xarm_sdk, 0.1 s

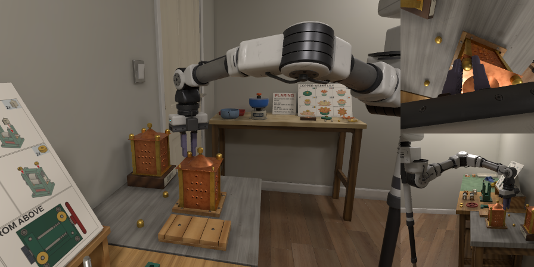R 787 40 944, 0 0 -100, -82 -58 0, 17. Base. Camera 557 794 1188, 24 -94 -23, -97 -24 -2
arm.set_servo_cartesian([786.6, 40.0, 944.0, 180.0, -0.2, -54.6])
arm.set_gripper_position(132)
base.move(0.0, 0.0, 0.0)

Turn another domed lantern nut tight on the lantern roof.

arm.set_servo_cartesian([786.4, 40.1, 944.2, 179.9, -0.2, -55.6])
arm.set_gripper_position(0)
